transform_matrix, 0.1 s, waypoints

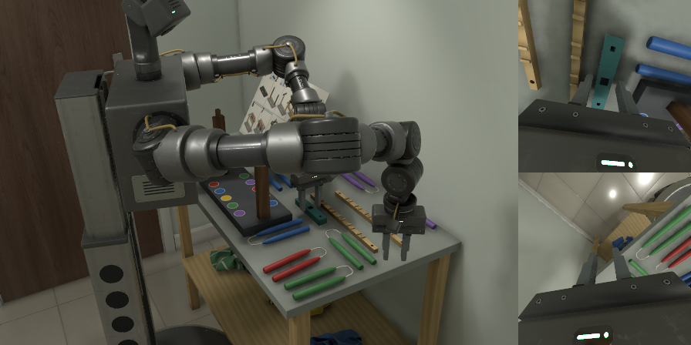R 558 -360 140, 0 0 -100, -95 30 0, 28. L 465 56 32, 0 0 -100, -96 -29 0, 42. Base. Camera 128 -1279 904, 12 87 -48, 99 -16 -4
right matrix: -0.298 -0.955 0.002 0.558 -0.955 0.298 0.002 -0.360 -0.003 -0.001 -1.000 0.140; gripper: 0.028
left matrix: 0.292 -0.956 -0.004 0.465 -0.956 -0.292 -0.001 0.056 0.000 0.004 -1.000 0.032; gripper: 0.042
base: 0.000 0.000 0.000

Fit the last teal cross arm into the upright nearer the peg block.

right matrix: -0.295 -0.955 0.006 0.557 -0.955 0.295 0.002 -0.360 -0.004 -0.006 -1.000 0.140
left matrix: 0.291 -0.957 0.006 0.466 -0.957 -0.291 0.004 0.056 -0.002 -0.007 -1.000 0.018
